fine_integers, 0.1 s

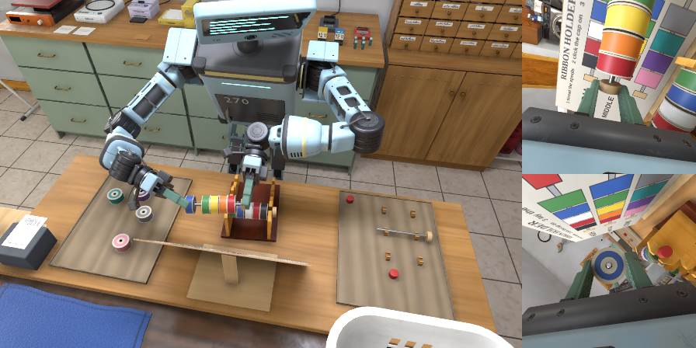R 625 -76 205, 27 92 -29, -56 -10 -82, 49. L 593 86 205, 91 -1 -40, -40 -7 -91, 30. Base. Camera 1169 232 955, -67 -12 -73, -18 98 0
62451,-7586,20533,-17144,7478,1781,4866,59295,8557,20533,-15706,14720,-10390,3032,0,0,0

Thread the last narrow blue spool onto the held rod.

62452,-7640,20529,-17136,7476,1783,3871,59626,6688,20530,-15709,14700,-10427,12,3,17,1
